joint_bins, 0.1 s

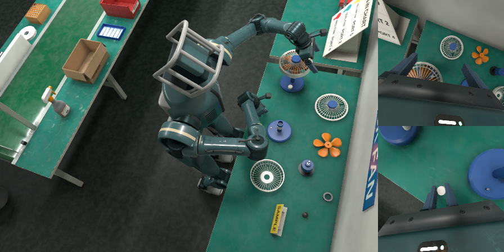R joints 85 -11 -112 105 -132 66 88, 304 175 43, 35 34 -87, 68 -73 -1, 21. L joints 58 62 -31 114 -116 102 41, 489 348 275, 50 6 -86, 11 -99 0, 110. Torso joints 385. Base. Camera 466 -595 1463, -32 36 -88, 92 34 -20

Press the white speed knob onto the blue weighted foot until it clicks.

130 133 131 135 130 138 138 22 128 128 128 128 128 128 128 255 128 128 128 128
